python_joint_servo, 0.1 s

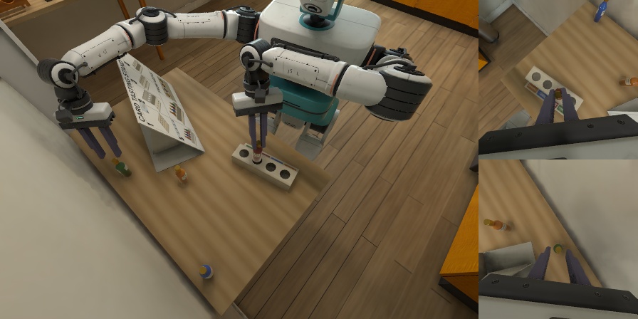R joints 105 42 -104 45 -72 84 -34, 636 -410 132, 20 14 -97, 58 -82 0, 40. L joints 116 2 -94 100 101 -98 137, 385 -9 152, 25 22 -94, 66 -75 0, 17. Torso joints 244. Base. Camera 744 135 718, -43 -26 -87, -50 87 -1
right.servo_j([1.839, 0.740, -1.807, 0.782, -1.254, 1.462, -0.587])
right.gripper.move(0.040)
left.servo_j([2.016, 0.038, -1.633, 1.747, 1.770, -1.709, 2.383])
left.gripper.move(0.017)
torso.move(0.244)
base.move(0.000, 0.000, 0.000)

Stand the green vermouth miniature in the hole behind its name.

right.servo_j([1.825, 0.749, -1.807, 0.796, -1.257, 1.444, -0.587])
left.servo_j([2.016, 0.038, -1.633, 1.748, 1.769, -1.709, 2.383])
left.gripper.move(0.000)
